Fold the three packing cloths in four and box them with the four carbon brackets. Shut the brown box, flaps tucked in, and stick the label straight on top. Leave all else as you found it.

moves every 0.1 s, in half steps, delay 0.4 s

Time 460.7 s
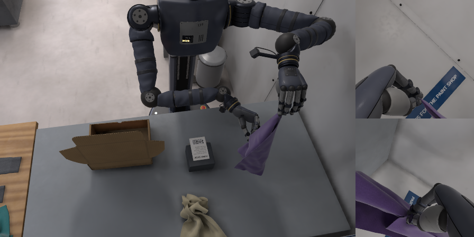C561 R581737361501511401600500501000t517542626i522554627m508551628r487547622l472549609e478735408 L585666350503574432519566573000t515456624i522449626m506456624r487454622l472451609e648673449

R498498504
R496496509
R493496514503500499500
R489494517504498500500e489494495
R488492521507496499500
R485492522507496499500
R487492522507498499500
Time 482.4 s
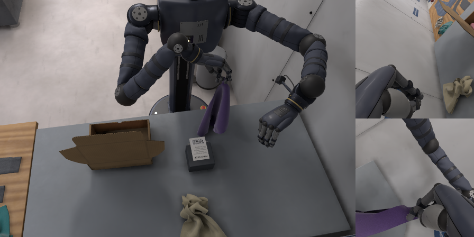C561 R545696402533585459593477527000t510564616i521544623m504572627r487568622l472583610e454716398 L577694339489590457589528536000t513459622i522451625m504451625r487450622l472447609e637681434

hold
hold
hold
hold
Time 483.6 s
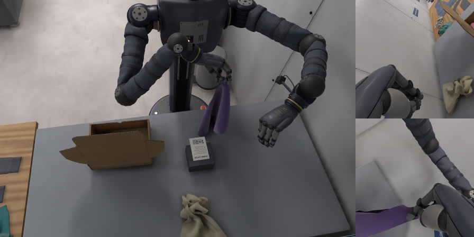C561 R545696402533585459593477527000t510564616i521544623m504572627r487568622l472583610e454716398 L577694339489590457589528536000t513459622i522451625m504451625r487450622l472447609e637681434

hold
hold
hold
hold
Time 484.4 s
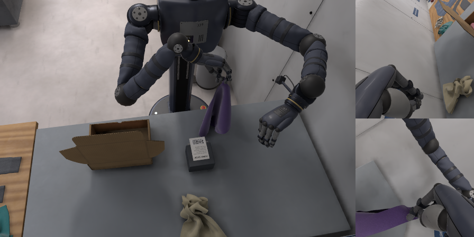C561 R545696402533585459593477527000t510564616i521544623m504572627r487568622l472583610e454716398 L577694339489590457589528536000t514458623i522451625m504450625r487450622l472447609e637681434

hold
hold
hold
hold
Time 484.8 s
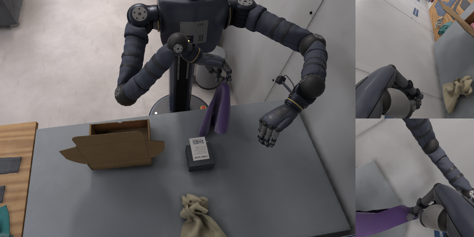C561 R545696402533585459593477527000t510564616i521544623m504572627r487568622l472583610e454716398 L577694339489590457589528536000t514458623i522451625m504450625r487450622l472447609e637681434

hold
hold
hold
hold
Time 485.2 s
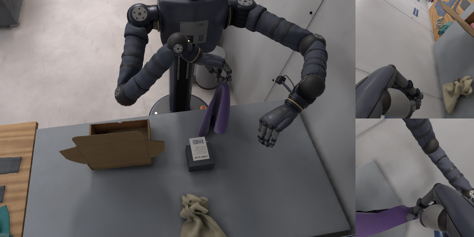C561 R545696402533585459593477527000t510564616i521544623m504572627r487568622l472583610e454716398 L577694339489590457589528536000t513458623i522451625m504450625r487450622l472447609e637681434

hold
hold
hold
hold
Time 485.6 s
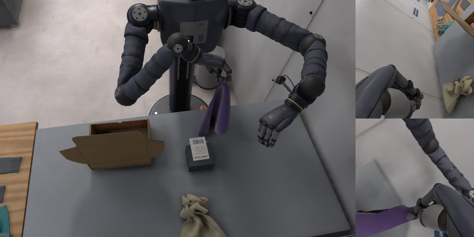C561 R545696402533585459593477527000t510564616i521544623m504572627r487568622l472583610e454716398 L577694339489590457589528536000t513458623i522451625m504450625r487450622l472447609e637681434

R503494499 L508506497501496503500t500500499i500496501m500498500r500497500l500498500
R505490498498500499500 L517512497500492504500t500510501i501487503m500492501r500489501l499492501
R510484498496502498500 L529522494500488509500t500521501i502478503m499482501r500484501l499481501e516510517
R514478498494504499500 L538530494501486512500t501523501i501476501m500480500r501483500l500480500
R516472494492504498500 L548538492501482516500t501515500i500482500l501486499
R517470493492504498500 L553540492500478518500i498492498m500491499r500491499l502493499
R519470494492504498500 L555544491502478519500i499496498m500496500l501497499
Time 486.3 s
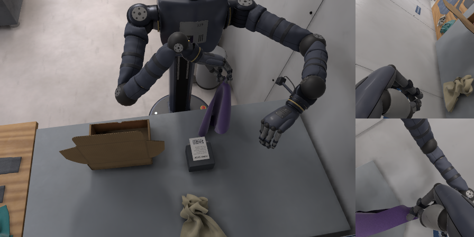C561 R545695402533585459593477527000t510564616i521544623m504572627r487568622l472583610e455715398 L579695338489589457587530539003t513463623i522446627m504446626r487443622l471442610e638681434

R519470494490504497500 L554542491502478519500i499499498
R517468493490506497500 L554544491503478517500t500499501
R517468493492506498500e509458491 L554542491501478516500
R518468491491504500500e503450490 L548540492500476518500
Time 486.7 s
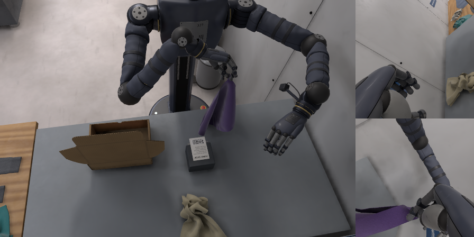C561 R549689400533582453594477526000t510564616i521544623m504572627r487568622l472583610e458710396 L589704337484588456576539551041t514482624i522426627m504427625r488427622l472425610e643686440

R517470488492504498500e505458494 L543534494501476521500t501499500i499501500
R518474486492506498500e507468495 L534528499501478521500
R517476484492506498500e500462496 L525520499498478521500
R514478480495506497500e493462496 L519518503497478521500
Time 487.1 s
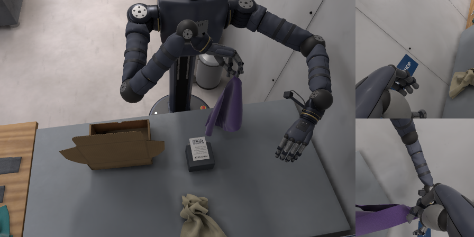C561 R552683399532579448595478524000t510564616i521544623m504572627r487568622l472583610e462703394 L599712335481587455563547562041t514482624i522425626m504426625r487425621l473424609e647692445

R513480478495506497500e496468498 L515514505497478521500
R513484478496508498500 L512512508496476522500
R514484476496508498500 L509510509496478522500
R511488478496506498500 L507506508497482519500e510470516
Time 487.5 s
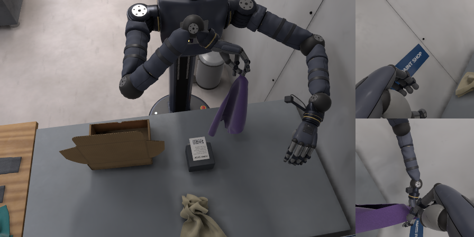C561 R556677395530575442595479521000t510564616i521544623m504572627r487568622l472583610e463695392 L607718334475584451544555571040t515481624i521426625m504426625r487425621l472424609e649696450

R508492484e496480498 L504506506498488513500e507466508
R504492487498504499500e491476500 L496504507499492511500e502498510
R504492487498504499500e490478502 L496504507499492511500e502540514
R508490484496504498500 L500504509497486514500e499568520
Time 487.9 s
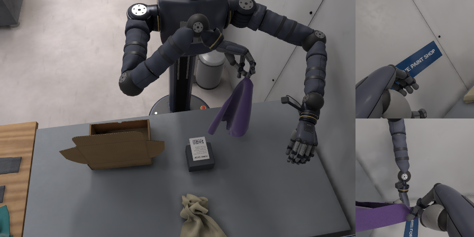C561 R559673390527573438596478516000t510564616i521544623m504572627r487568622l472583610e463689392 L610720335471577443520563575040t515481624i521426625m504426625r487425621l472424609e652695456

R513486478496506498500 L505506512497482519500
R515488474496506500500 L506508516497480521500
R515488469496506500500 L504508520496478522500
R513488469496508498500 L501506521496478522500
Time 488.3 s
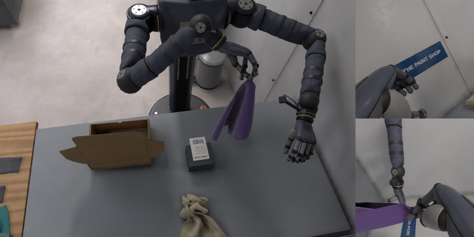C561 R560671386526572436596478514000t510564616i521544623m504572627r487568622l472583610e462685392 L609721336468574441509565576040t515481624i521426625m504426625r487425621l472424609e653695458

R511488468496508498500 L501506521499480524500
R510492469496506498500 L501506521500484527500
R510494471496506498500 L501508521504488529500
R509496473498506499500 L501508521506490529500
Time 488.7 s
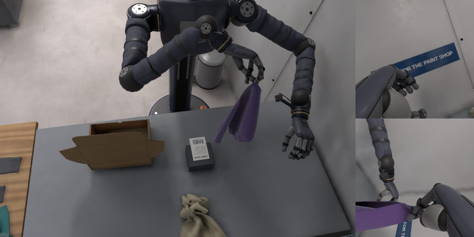C561 R563669381524571433597478511000t510564616i521544623m504572627r487568622l472583610e465683392 L610722339467568435491566574040t515481624i521426625m504426625r487425621l472424609e651713463

R508498470498506499500 L499508524506492529500
R509498469498506499500 L497512530506492529500
R509498469498506499500 L497512534506492529500e496522531
R510498467497506501500 L497512534507490530500e496520531
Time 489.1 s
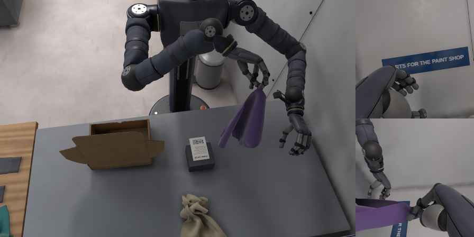C561 R566667374521569430597477506000t510564616i521544623m504572627r487568622l472583610e467681392 L611724344461561431467560573040t515481624i521426625m504426625r487425621l472424609e648724469

R510498467497506501500 L499512535507492530500e493520532
R510498467496506498500 L496512536506492529500e490524535
R510498467496506498500 L496514536506492529500
R510498467498506499500 L496512536506492529500
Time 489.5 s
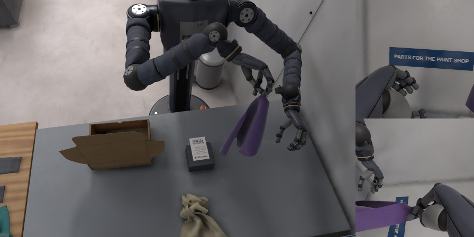C561 R568667367518568429597477502000t510564616i521544623m504572627r487568622l472583610e469681392 L610726351453555431450548572040t515481624i521426625m504426625r487425621l472424609e646730475

R510498467498506499500 L496512536507492530500
R510498467498506499500 L496514536507492530500
R510498467498504499500 L496514536506492529500
R509498469498504499500 L497512534505492527500
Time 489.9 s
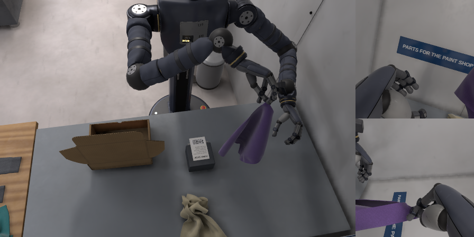C561 R570666359514567427597477498000t510564616i521544623m504572627r487568622l472583610e471680392 L609728358446547430436532570040t515481624i521426625m504426625r487425621l472424609e644735482

R508498470498506499500 L497510530506492525500
R505498476 L498508523506494521500
R503500484498502499500 L497506519504496515500
R503500490 L497504512503498508500
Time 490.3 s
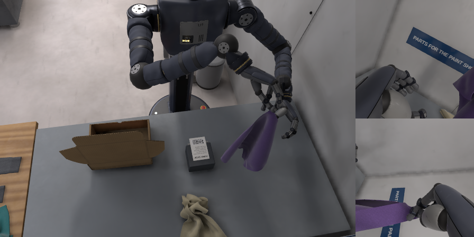C561 R572666352512566426597476494000t510564616i521544623m504572627r487568622l472583610e474680393 L608731366441537428427513567040t515481624i521426625m504426625r487425621l472424609e641740490

hold
L500500500
hold
hold
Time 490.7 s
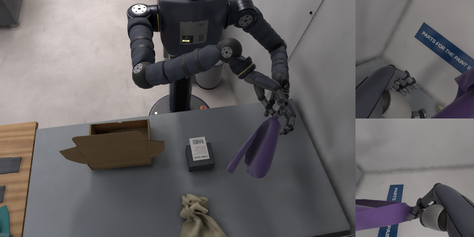C561 R573666348510566425597476492000t510564616i521544623m504572627r487568622l472583610e477679393 L608732370439532427424502564040t515481624i521426625m504426625r487425621l472424609e637743495

hold
hold
hold
hold
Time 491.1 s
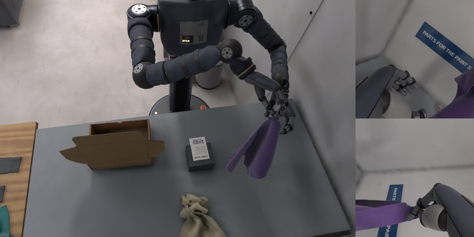C561 R573666347510565425597476492000t510564616i521544623m504572627r487568622l472583610e477679393 L608732371439532427423500564040t515481624i521426625m504426625r487425621l472424609e637744495

hold
hold
hold
hold
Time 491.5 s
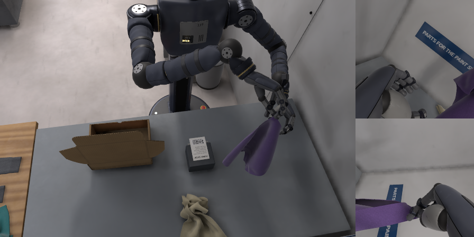C561 R573666347510565425597476492000t510564616i521544623m504572627r487568622l472583610e477679393 L608732371439532427423500564040t515481624i521426625m504426625r487425621l472424609e637744495

hold
hold
hold
hold
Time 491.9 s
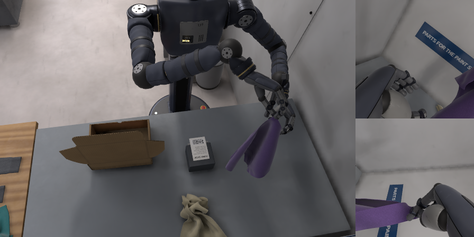C561 R573666347510565425597476492000t510564616i521544623m504572627r487568622l472583610e477679393 L608732371439532427423500564040t515481624i521426625m504426625r487425621l472424609e637743495

hold
hold
hold
hold
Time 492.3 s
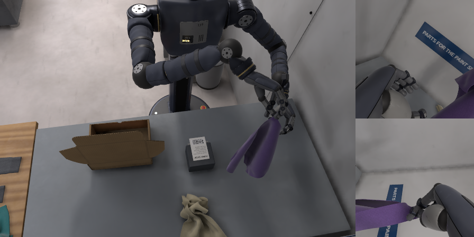C561 R573666347510565425597476492000t510564616i521544623m504572627r487568622l472583610e477679393 L608732371439532427423500564040t515481624i521426625m504426625r487425621l472424609e637743495

hold
hold
hold
hold
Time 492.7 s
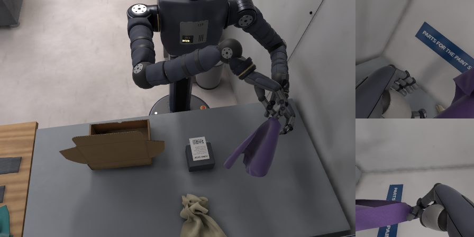C561 R573666347510565425597476492000t510564616i521544623m504572627r487568622l472583610e477679393 L608732371439532427423500564040t515481624i521426625m504426625r487425621l472424609e637743495

hold
hold
hold
hold
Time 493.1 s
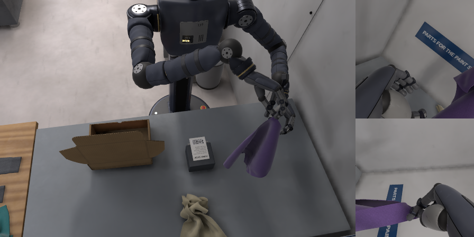C561 R573666347510565425597476492000t510564616i521544623m504572627r487568622l472583610e477679393 L608732371439532427423500564040t515481624i521426625m504426625r487425621l472424609e637743495

hold
hold
hold
hold
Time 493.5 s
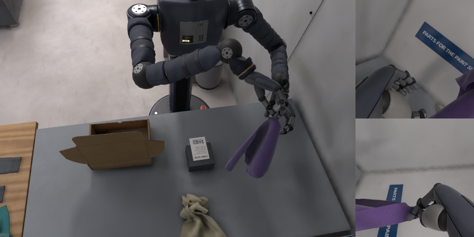C561 R573666347510565425597476492000t510564616i521544623m504572627r487568622l472583610e477679393 L608732371439532427423500564040t515481624i521426625m504426625r487425621l472424609e637744495

hold
hold
hold
hold
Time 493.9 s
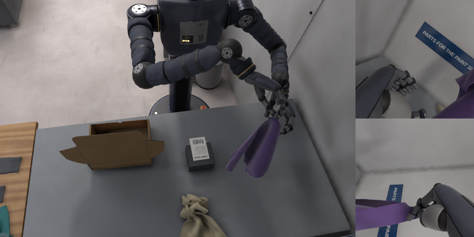C561 R573666347510565425597476492000t510564616i521544623m504572627r487568622l472583610e477679393 L608732371439532427423500564040t515481624i521426625m504426625r487425621l472424609e637744495

hold
hold
hold
hold
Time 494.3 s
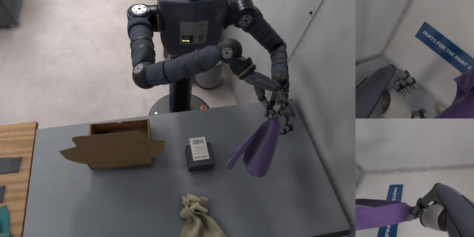C561 R573666347510565425597476492000t510564616i521544623m504572627r487568622l472583610e477679393 L608732371439532427423500564040t515481624i521426625m504426625r487425621l472424609e637743495

hold
hold
hold
hold
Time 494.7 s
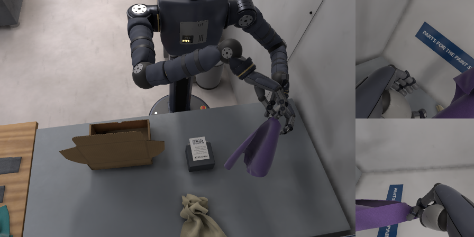C561 R573666347510565425597476492000t510564616i521544623m504572627r487568622l472583610e477679393 L608732371439532427423500564040t515481624i521426625m504426625r487425621l472424609e637743495

hold
hold
hold
hold
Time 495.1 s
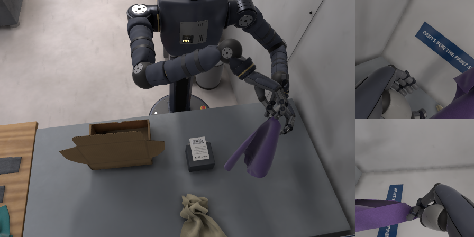C561 R573666347510565425597476492000t510564616i521544623m504572627r487568622l472583610e477679393 L608732371439532427423500564040t515481624i521426625m504426625r487425621l472424609e637743495

hold
hold
hold
hold
